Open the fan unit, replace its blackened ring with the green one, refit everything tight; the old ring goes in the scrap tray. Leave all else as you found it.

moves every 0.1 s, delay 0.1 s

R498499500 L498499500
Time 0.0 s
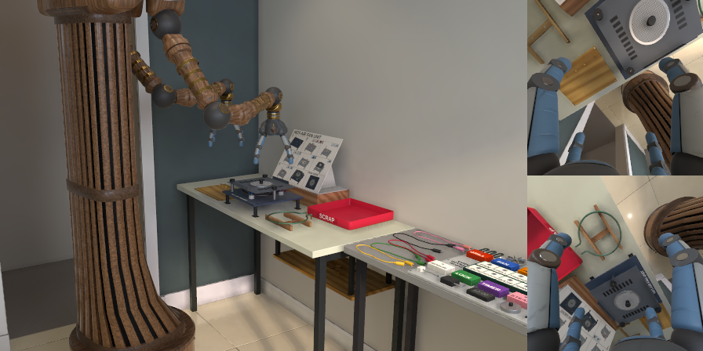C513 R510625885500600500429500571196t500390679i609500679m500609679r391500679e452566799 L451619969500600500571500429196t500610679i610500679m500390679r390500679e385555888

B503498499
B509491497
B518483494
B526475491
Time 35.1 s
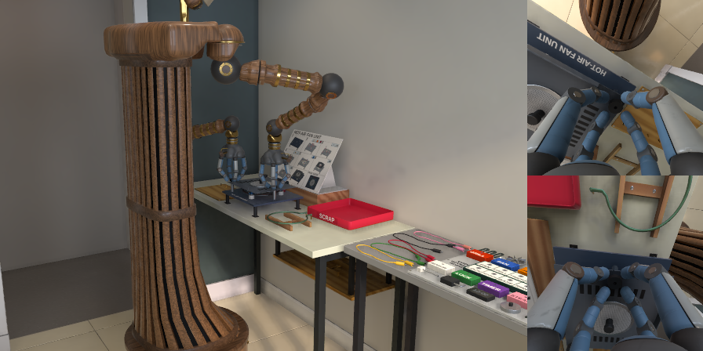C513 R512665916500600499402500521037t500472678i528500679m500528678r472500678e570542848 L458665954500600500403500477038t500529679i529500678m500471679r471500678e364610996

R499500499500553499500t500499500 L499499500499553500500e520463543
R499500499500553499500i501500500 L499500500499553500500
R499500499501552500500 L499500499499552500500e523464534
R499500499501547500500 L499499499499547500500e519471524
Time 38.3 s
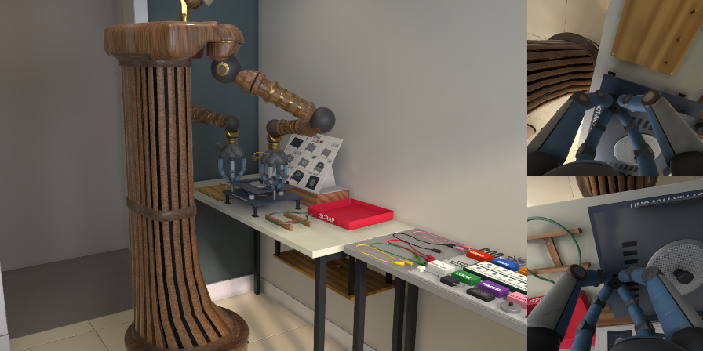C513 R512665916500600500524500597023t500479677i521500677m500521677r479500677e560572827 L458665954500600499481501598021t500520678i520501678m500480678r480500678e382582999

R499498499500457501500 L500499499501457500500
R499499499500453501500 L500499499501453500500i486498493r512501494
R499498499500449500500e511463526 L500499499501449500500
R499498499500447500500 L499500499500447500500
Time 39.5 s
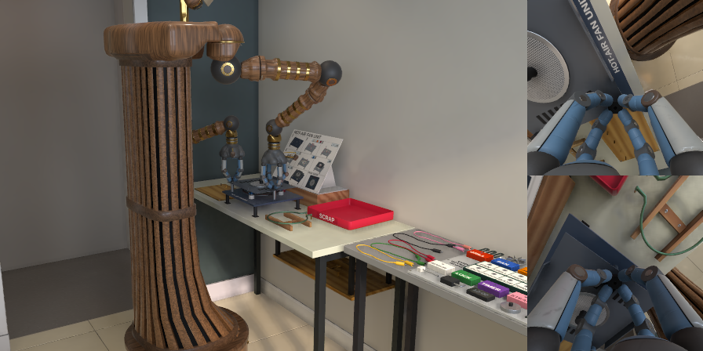C513 R512665916501600500415501447023t500478677i521500677m500521677r479500677e568526863 L458665954500600500446500416021t500520678i520501678m500480678r480501678e359623972

R499499500500448500500i489502494 L499499499501448500500
R500499500499450500500 L500499499501451500500
R500499499499455500500 L500499499500455500500e504504484
R499497500500472500500e493487513 L499498499500472500500e504501498
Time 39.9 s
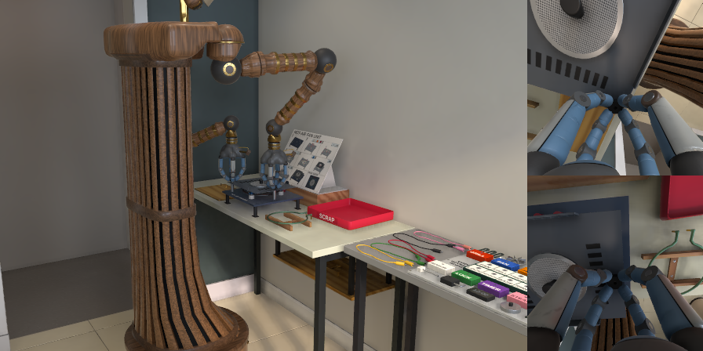C513 R512665916500600500480500402023t500478677i521500677m501521677r479501677e563513877 L458665954500600500523500403021t500520678i520500678m499480678r479501678e359628957

R499495500r511499494e501498497 L499496499500491500500e503499507
R500497498500499500500e503501494 L500497499500499500500e503499506
Rt500503498i493501497m498494497r507498496 Lt500495497i492498496m500508496r509499496
hold
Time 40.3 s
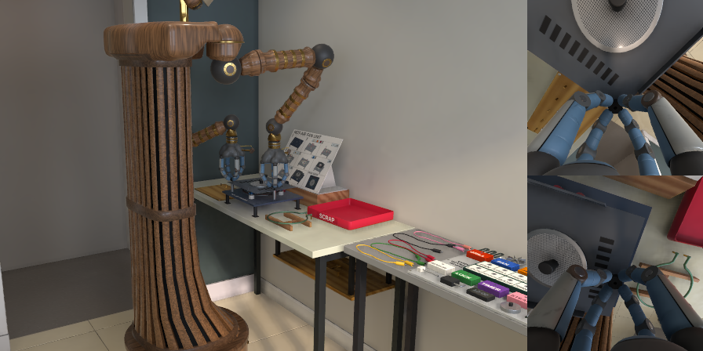C513 R512663916500600500505500400023t500478677i521500677m501521677r479501677e562510879 L458664954500600500546500411021t500520678i519500678m499480678r479501678e360628958

Ri493502497 Lr509499495
hold
hold
R499500500
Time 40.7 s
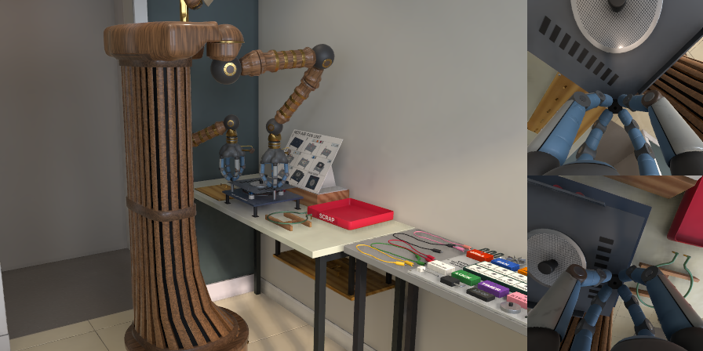C513 R512664916500600500505500400024t500477677i522500678m500521677r479499677e562510879 L458664954500600500546500411021t500520678i520500678m499479678r479500678e360628958

L499500499
R499500499
hold
Ri493500496m501494497r507501496 Li491500496
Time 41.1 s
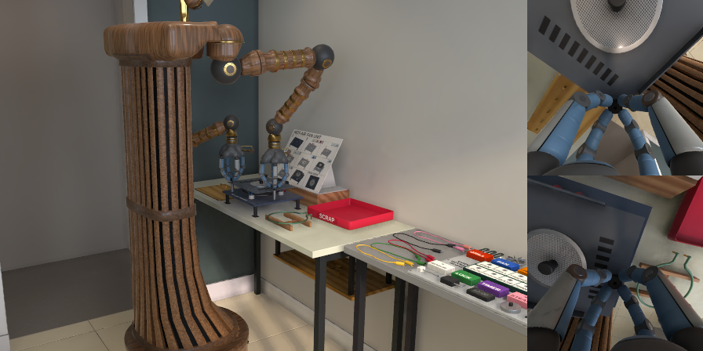C513 R512664916500600500505500400024t500478677i522501678m500521677r479499677e562510879 L458664954500600500546500411021t500520678i520500678m499479678r479500678e360628958

hold
R500496498500502500500e503500494 L498497501e502498508
R501489495500507500500e508501481 L496490503500501500500e501492526
R504485488500512500500e513502468 L494486507500504500500e499486541
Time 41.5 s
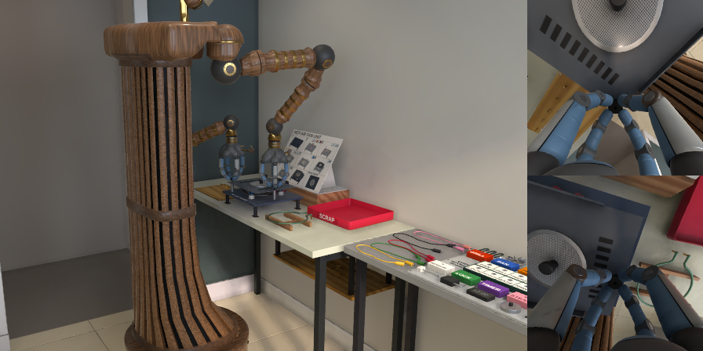C513 R512663916500600500502500400024t500478677i522500677m501521677r479500677e563510878 L458663955500600500546500411022t500521678i520501678m499480678r479501678e360627960

R511489474500521500500 L486488519500507500500t500494497i490499494m501511495r511499495e488480542
R517494461500529500500t500505498i491501496m499493496r508499496 L478492530500509500500e476478533
R521497454500535500500t500506497i490501495m499491495r509499495 L473496536500511500500t500493497i488499494m500512494r512499494e468477525
R522499450500539500500t500507497i488501495m499490495r511499495 L471499539500512500500t500492496i487499493m500513493r514499493
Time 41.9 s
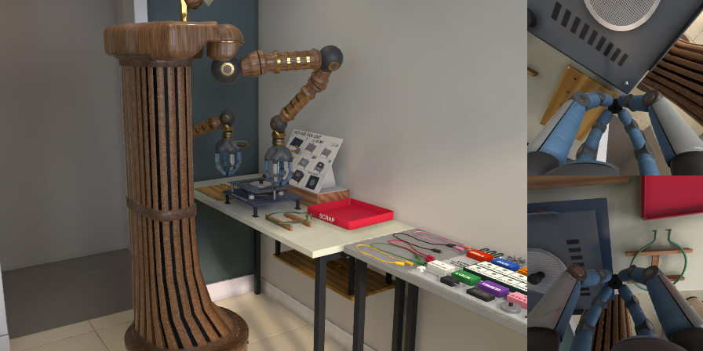C513 R517659906500600500472500404024t500478677i522500677m501521677r479500677e569512859 L453659963500600500537500407021t500521678i520501678m500480678r479500678e354619977

R522500450500542500500m499490495 L471499540500513500500
R522500450500544500500i489501494 L471501541500514500500
R523500451500545499500 L472508540500514500500r513499493
R522500451500546499500i489501494 L474516536500514500500
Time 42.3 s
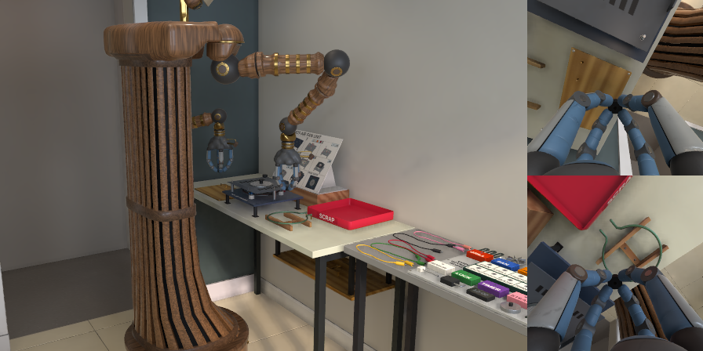C513 R528658881500600500415500448023t500478677i521500678m500521677r479500677e571516823 L439659984500600500515500401021t500520678i520500678m500480678r479500678e338606986

R522500451500548500500 L481529526500514500500e480464527
R523500451499549500500 L488540516500513500500e492459540
R523500451499548500500 L494546508500513500500e502475529
R522501452500548500500 L498547502500512500500e507495511
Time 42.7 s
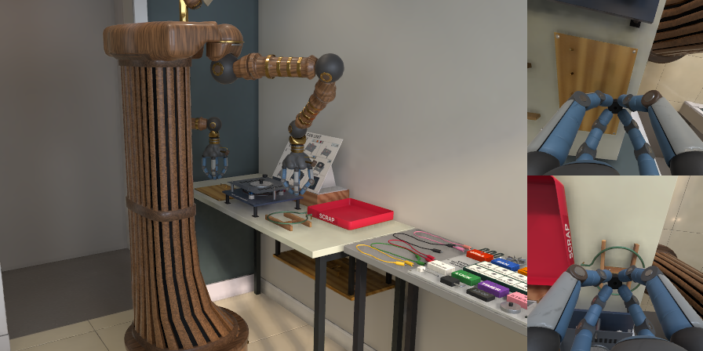C513 R538658858500600500402500520023t500478677i521500677m500521677r479500677e561520787 L432674995499600500494500400021t500520678i520500678m500480678r479500678e329591998

R521505452500547500500 L499538499500511499500
R520512454499546499500 L499528499500509499500
R515527465499544499500 L499519499500505500500
R510542478500543499500 L499513499
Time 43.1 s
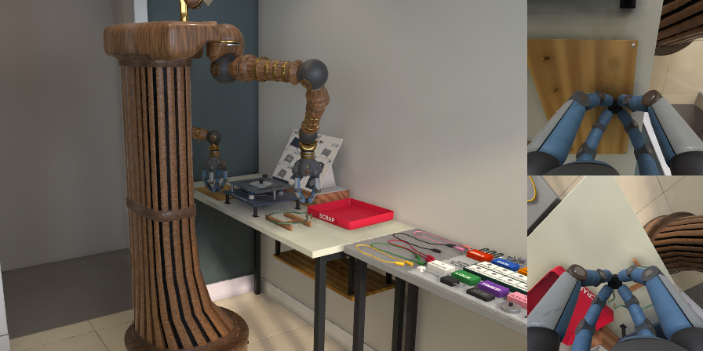C513 R547663838500600500441500581023t500478677i521500677m500521677r479500677e543524760 L432690995500600499479499402021t500520678i520500678m500480678r479500678e332590999

R505550490500541499500 L500507500t500494497i489499494m500511494r511499494
R501551498499538500500 Lt500496498i491499496m500509496r509499496
R499544501499534500500e483551502 Lt500495497m500510495r510499495
R498534501500530499500e485539503 Lt500494497i489499495m500511494r511499494
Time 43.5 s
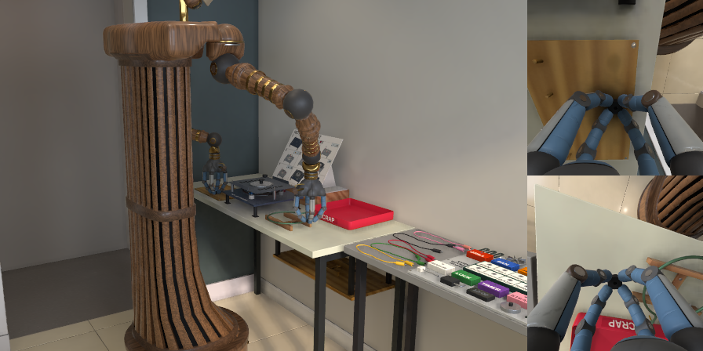C513 R549682833499600500493500600023t500478677i521500677m500521677r479500677e530550752 L432692994499600500478499402021t500520678i520500678m499480678r479500678e333591999

R498523501500518498500 Lt500493496i487499493m500513493r513499493
R498514501500506499500 Lt500492496
R499506501t500505497i491502496m499493496r509498495
Rt500504498i494502497m499495497r507498496 Lr513499493
